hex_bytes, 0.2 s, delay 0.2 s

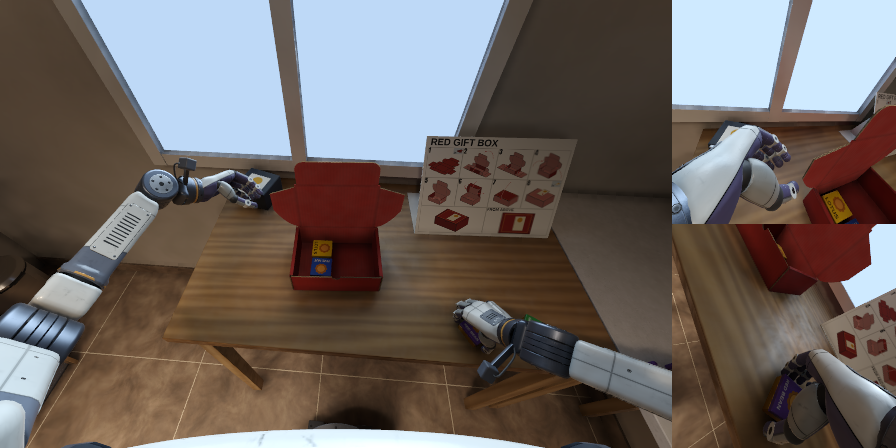R 330 688 232, 18 98 3, -44 6 90, 68, tips 15 5 124, 21 88 125, 4 88 125, -12 89 122, -27 84 110. L -216 520 527, 76 64 -6, -8 0 -100, 28, tips 15 -25 125, 21 -69 125, 4 -68 125, -12 -69 122, -28 -71 109. Base. Head 0 50. Camera 709, 0 77 64, 100 0 0

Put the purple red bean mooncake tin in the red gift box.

8008008008008008006C180180F8008007E48008007E38008007E78008008277F6800800800800800800B50800800800800800800800800800800800800800800800800800800800800
